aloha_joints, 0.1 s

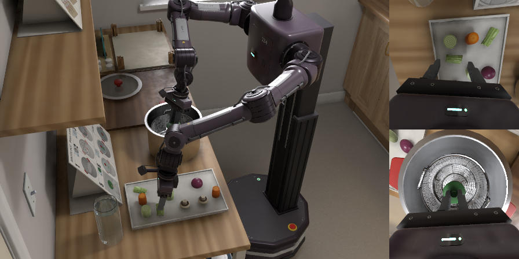R joints 98 20 -105 100 -68 -8 -31, 499 -16 141, 25 9 -97, 35 -94 0, 16. L joints 92 31 -120 53 -54 16 -78, 667 301 72, 20 -6 -98, -29 -96 0, 67. Torso joints 811. Base. Camera 944 1296 1263, -29 -71 -64, -93 37 1
[1.601, 0.540, -2.093, 0.929, -0.949, 0.275, -1.356, 0.61, 1.705, 0.357, -1.841, 1.745, -1.192, -0.147, -0.548, 0.14, 0.811, 0.000, 0.000, 0.000]

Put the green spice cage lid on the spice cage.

[1.601, 0.539, -2.093, 0.929, -0.950, 0.275, -1.356, 0.61, 1.698, 0.354, -1.845, 1.739, -1.186, -0.153, -0.551, 0.00, 0.811, 0.000, 0.000, 0.000]
